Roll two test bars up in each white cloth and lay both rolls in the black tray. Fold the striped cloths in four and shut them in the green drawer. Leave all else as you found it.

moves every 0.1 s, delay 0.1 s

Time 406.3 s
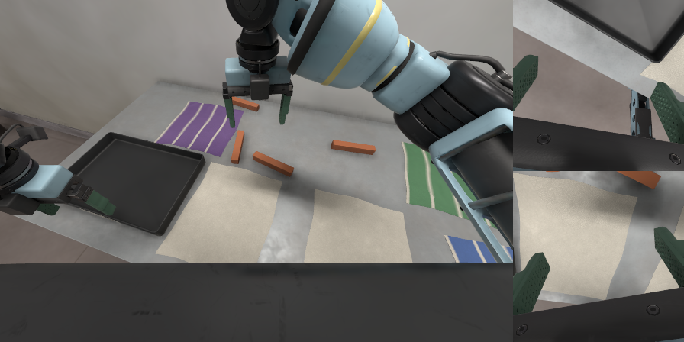C555 R503570333500600501599500512102e568540304 L409591289501600500600499500110e358518233 E500555

R538517513499485500500e535495494
R537518513499485500495e531506494
R537518514500485500500e527510494
R537517514500485500496e526510493
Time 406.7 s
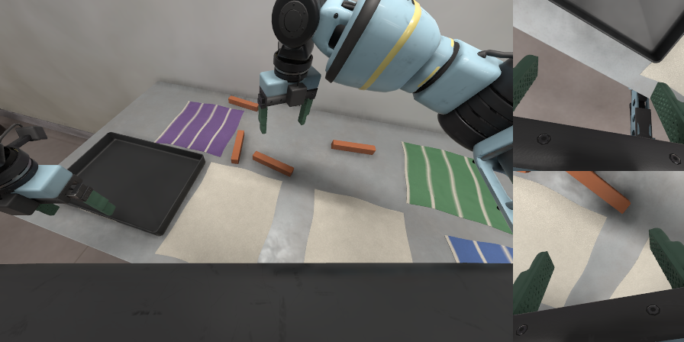C555 R519578339500600500594500534093e583538302 L409591288501600500600499500110e358518233 E500555

R537517514500486500500e525509492
R537518513500486500496e523509492
R537517513500485500500
R537517514500485500496
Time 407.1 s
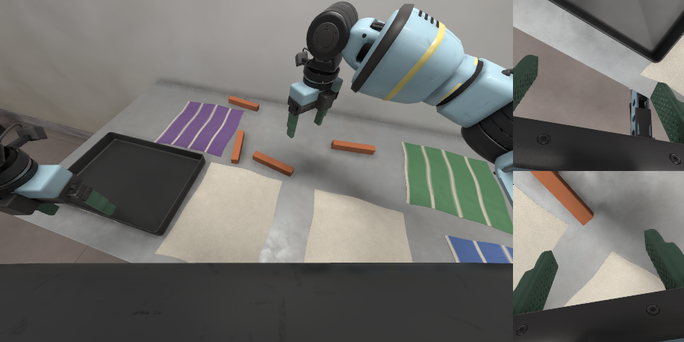C555 R535585345500600500584500554085e594542298 L409591289501600500600499500110e358518233 E500555

R537517514500485500500
R538517514500485500496
R537518513500485500500
R537518513501485500495
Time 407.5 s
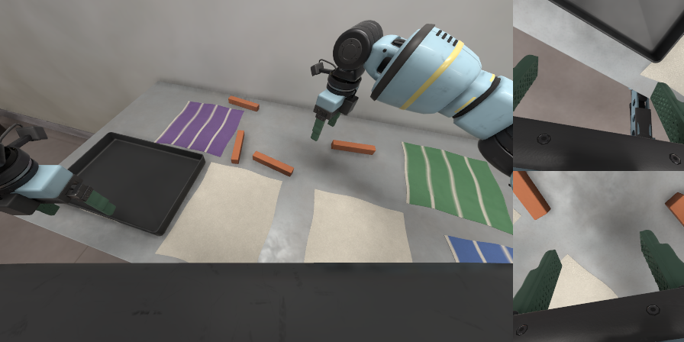C555 R552593351499600500570501572077e602546294 L409591289501600500600499500110e358518233 E500555

R537517514501485500500e512503493
R537517514500485500496e510502494
R537517514500485500500
R537518513500485499496
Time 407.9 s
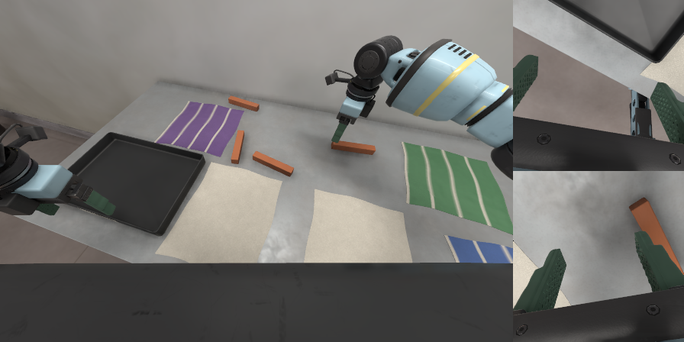C555 R568600357499600500552501586068e607548291 L409591288501600500600499500110e358518233 E500555

R537516514501485500500
R536516514501486500497
R533515512501487500500
R527513510500489499500
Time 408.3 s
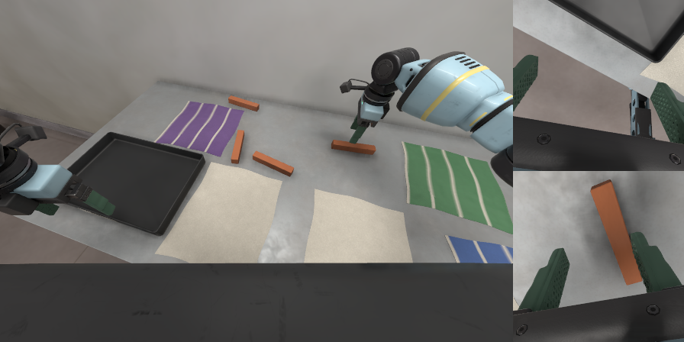C555 R584608363499600500532500595061e609551290 L409591288501600500600499500110e358518233 E500555

R519509507500492499500
R511505504500495500500
R505502502
hold
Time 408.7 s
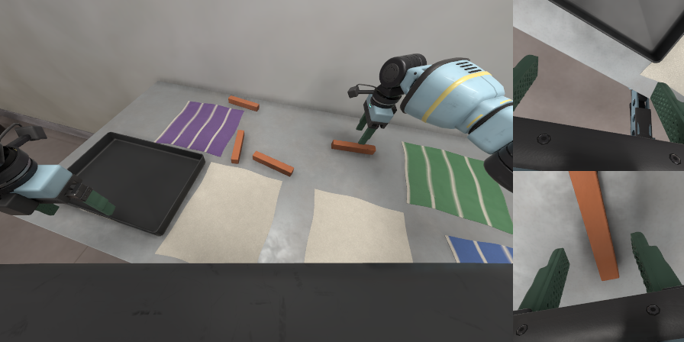C555 R591611365500600500522501598061e608552290 L409591288501600500600499500110e358518232 E500555

hold
R500500500
hold
R500502500
R500505500
R500509500
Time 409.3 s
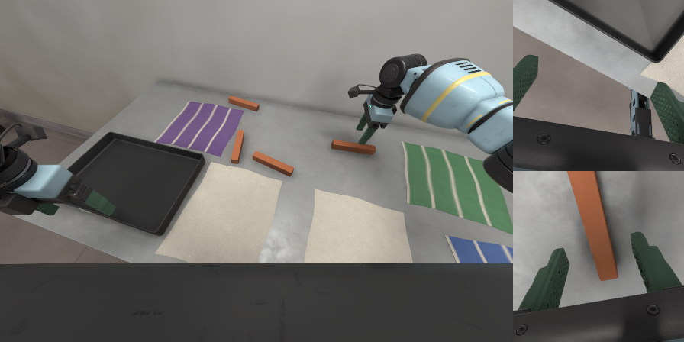C555 R591612365500600500522500598061e608553290 L409591288501600500600499500110e358518233 E500555

R500512500
R499515500
R499518501e496506500
R500520500500499500500e496505501
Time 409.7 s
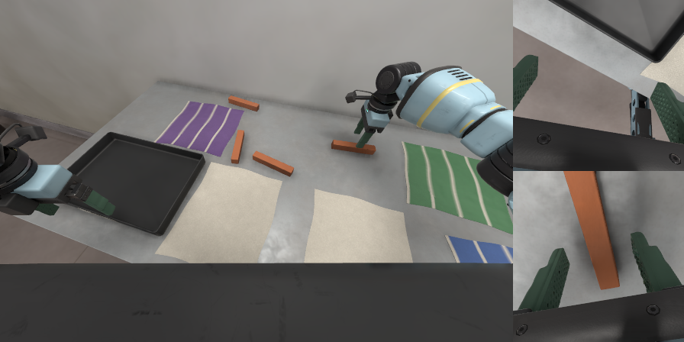C555 R591617365500600500522500598061e607555290 L409591288501600500600499500110e358518233 E500555

R500519500
R499517500
R499514500
R500510500
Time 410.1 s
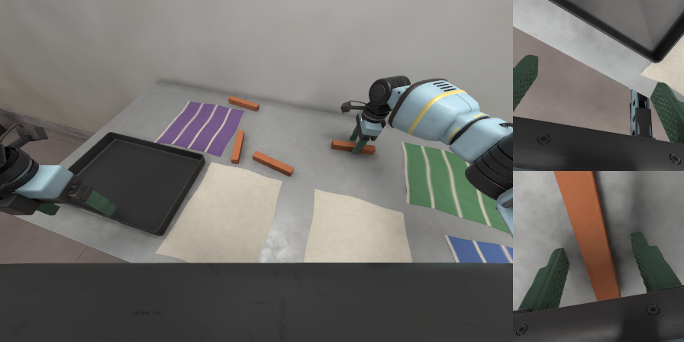C555 R591625366500600499521501598061e605558291 L409591289501600500600499500110e358518233 E500555

R500506500
hold
hold
hold
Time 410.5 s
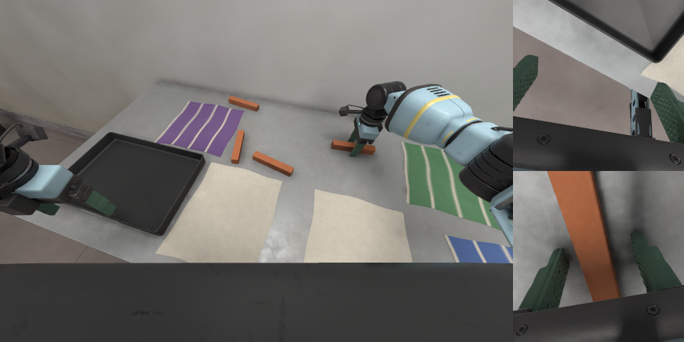C555 R591628366500600500521500598061e604560291 L409591289501600500600499500110e358518233 E500555

R500500500500500500460
R500500500500500500460
R500500500500500500460
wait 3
R500500500500500500460
R500500500500500500468
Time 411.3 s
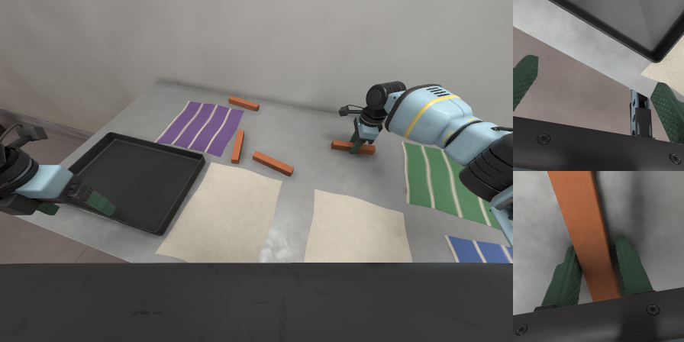C555 R591628366500600500521500598026e604560291 L409591289501600500600499500110e358518233 E500555

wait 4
R500497500
R500493500
R500485501
R499480500
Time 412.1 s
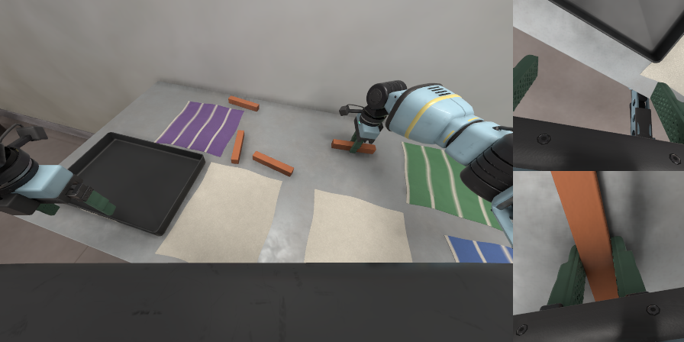C555 R591627366500600500521501598025e605559291 L409591289501600500600499500110e358518233 E500555

R496477500
R490478499500501500500
R480483497500503500500
R471489496500504500500
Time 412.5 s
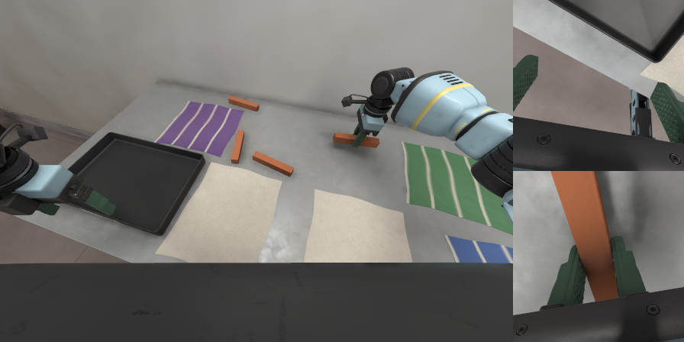C555 R589618365500600500522500598025e606556291 L409591289501600500600499500110e358518233 E500555

R462495495500505500500e492497506
R457498495500505500500
R455500494500506500500
R454500494500506500500
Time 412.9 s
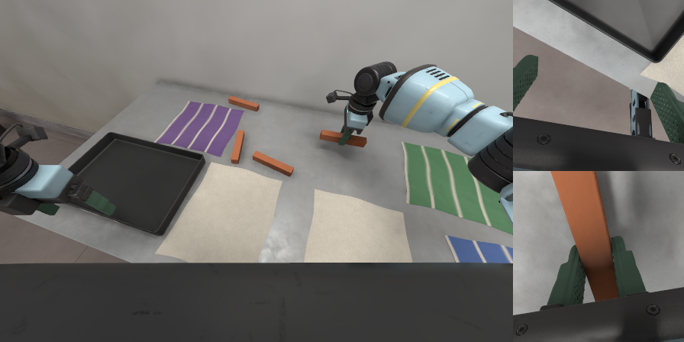C555 R573615364500600500528500596025e604555293 L409591289501600500600499500110e358518233 E500555

R454500494500506500500
R455499494500506500500
R455499494500506500500e478499509
R455499494500505500500e476498510
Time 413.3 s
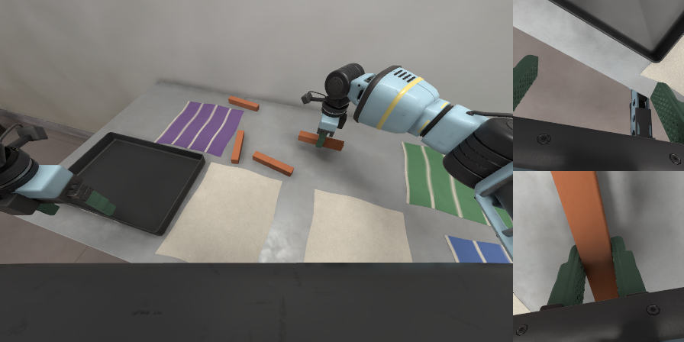C555 R554615361500600500537500593025e596556296 L409591289501600500600499500110e358518233 E500555

R454499494500505500500e474500509
R455500494499506501500e472502508
R459501495500506501500e472503507
R464504495500505500500e475503505
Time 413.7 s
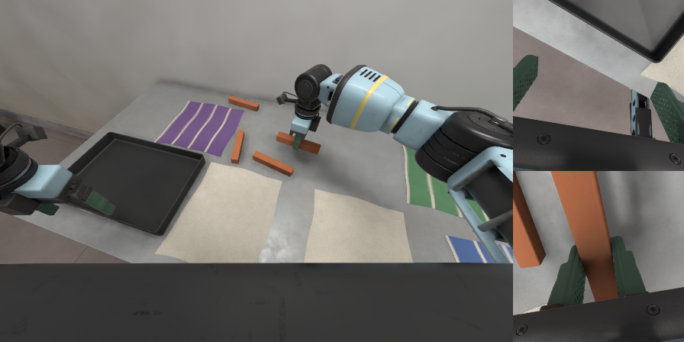C555 R534615358500600500545500589025e584556300 L409591288501600500600499500110e358518233 E500555

R473506496500503500500e480503503
R482507497500502500500
R491507499
R497507499
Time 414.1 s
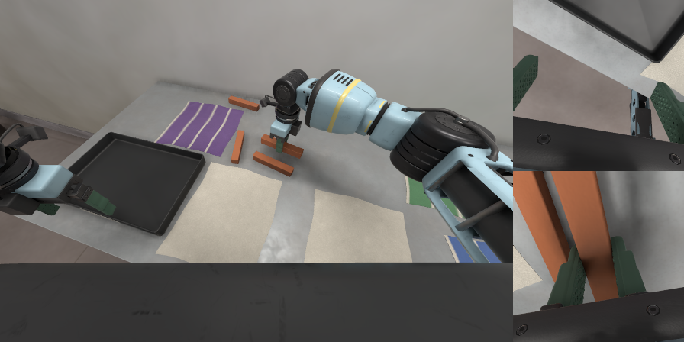C555 R521618357500600500550500586025e575558302 L409591289501600500600499500110e358518233 E500555

hold
hold
hold
R500501500
R500502500
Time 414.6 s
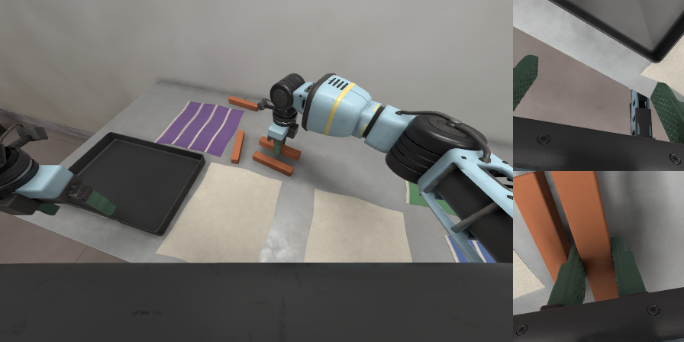C555 R520620357500600500550500586025e574559302 L409591289501600500600499500110e358518233 E500555

R500505500
R500508500
R500511500
R500512500
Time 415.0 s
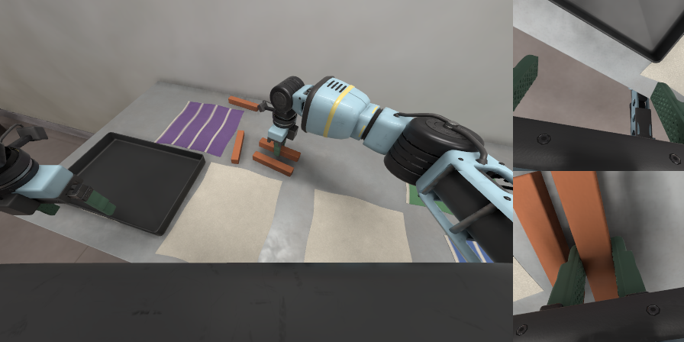C555 R520622357500600500551500586025e574560301 L409591289501600500600499500110e358518233 E500555

R500511500
R500509500
R500506500
R500504500
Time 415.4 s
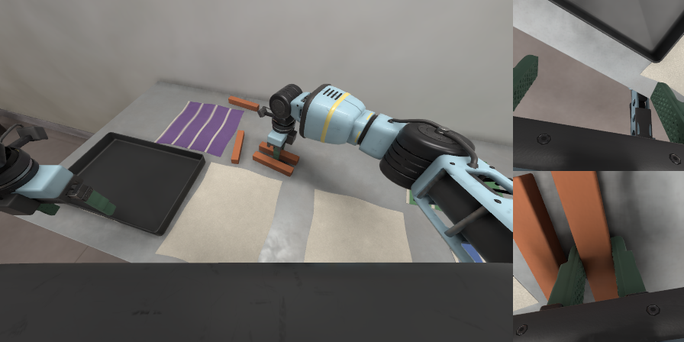C555 R520627357500600500550500586025e573563301 L409591289501600500600499500110e358518233 E500555

hold
hold
hold
R500500500500500500510
R500500500500500500509
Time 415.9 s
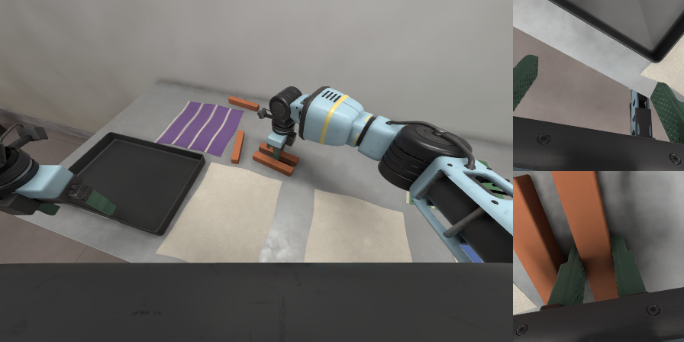C555 R520628357500600500550500586025e573563301 L409591289501600500600499500110e358518233 E500555

hold
hold
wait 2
R500496500
R500492500
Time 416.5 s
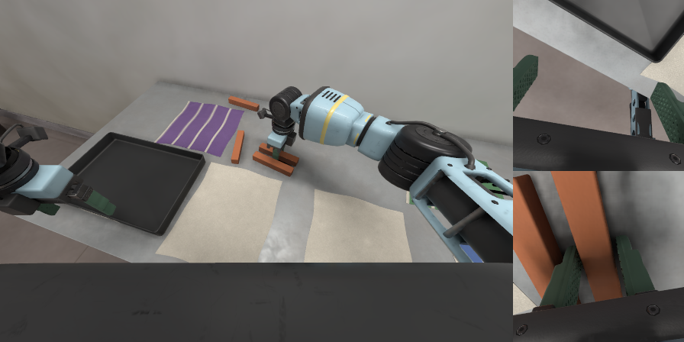C555 R520628357500600500550500586034e573563301 L409591289501600500600499500110e358518233 E500555

R501487500
R501485499500500500524
R500485500
R499487500500500500540
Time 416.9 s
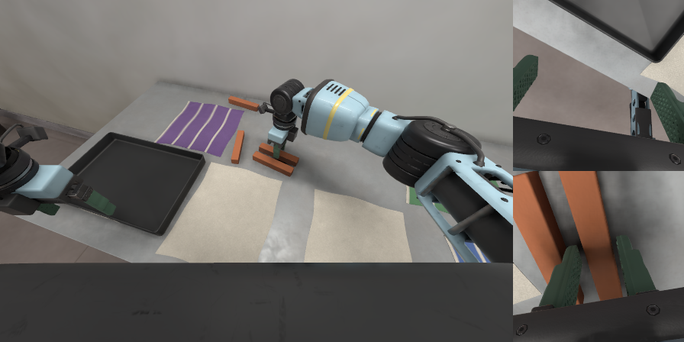C555 R521622357500600500550500586043e574561301 L409591289501600500600499500110e358518233 E500555

R498491498500500499540
R497495496500500500531
R495498493500500500500
R494501491e502498500
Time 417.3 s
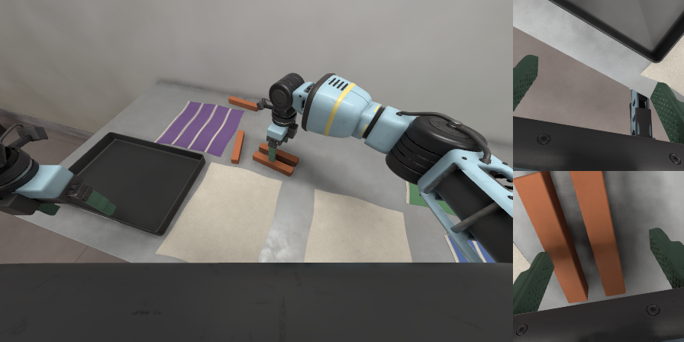C555 R520619356500600500551500586095e575559301 L409591289501600500600499500110e358518233 E500555

R494504491
R495505493
R497509495
R499513498
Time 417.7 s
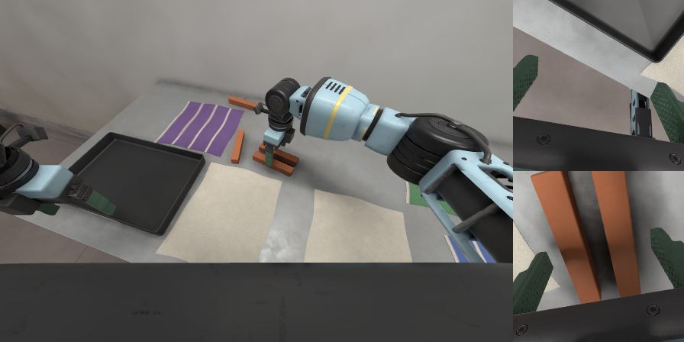C555 R517620352500600500551500586095e575559301 L409591289501600500600499500110e358518233 E500555

R500515500
R500515500
R500512500
R500509500
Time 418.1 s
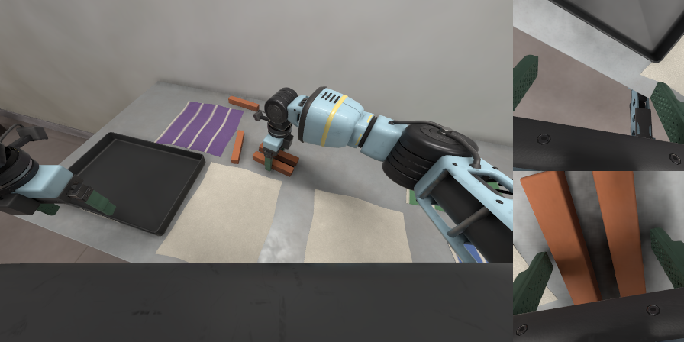C555 R517627352500600500551500586095e574563301 L409591289501600500600499500110e358518233 E500555

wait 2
R500500500
hold
R500500500500500500490
hold
